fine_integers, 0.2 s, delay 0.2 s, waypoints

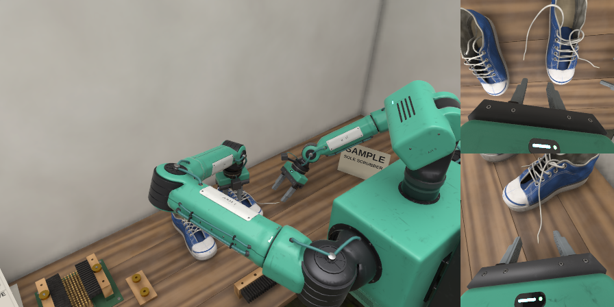R 614 -138 52, 16 60 -79, 97 -25 1, 68. L 627 84 140, 3 1 -100, -25 -97 -2, 41. Base. Camera -200 650 1073, 67 -46 -59, -58 -81 -3
61424,-13806,5242,-20848,-16269,-7307,6772,62725,8377,14030,-31000,3983,-364,4120,0,0,0

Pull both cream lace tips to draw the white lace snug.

61204,-13492,3926,-20920,-16211,-7269,6772,66052,12971,4584,-30359,7444,1214,4420,36,-27,1
